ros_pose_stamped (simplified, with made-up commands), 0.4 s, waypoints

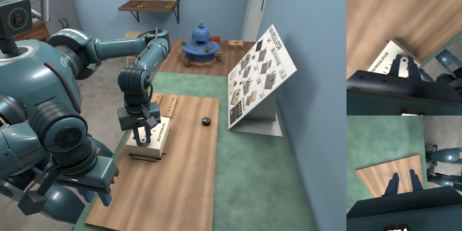R 351 -247 142, 0 0 -100, -100 2 0, 30. L 371 -21 83, -1 -2 -100, -88 -47 2, 21. Base. Camera 560 -424 548, -17 74 -65, 98 20 -3
right_pose: {position: {x: 0.3506, y: -0.2473, z: 0.1418}, orientation: {x: -0.700, y: 0.714, z: 0.001, w: 0.002}}
right_gripper: {position: 0.0303}
left_pose: {position: {x: 0.3706, y: -0.0212, z: 0.0832}, orientation: {x: 0.858, y: -0.513, z: 0.000, w: 0.009}}
left_gripper: {position: 0.0209}
base: {forward: 0.0000, left: 0.0000, turn_left: 0.000}

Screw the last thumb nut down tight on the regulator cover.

right_pose: {position: {x: 0.3511, y: -0.2465, z: 0.1411}, orientation: {x: -0.700, y: 0.714, z: 0.003, w: 0.003}}
left_pose: {position: {x: 0.3725, y: -0.0208, z: 0.0832}, orientation: {x: 0.989, y: -0.150, z: -0.002, w: 0.006}}
left_gripper: {position: 0.0359}
base: {forward: -0.0002, left: -0.0001, turn_left: 0.000}
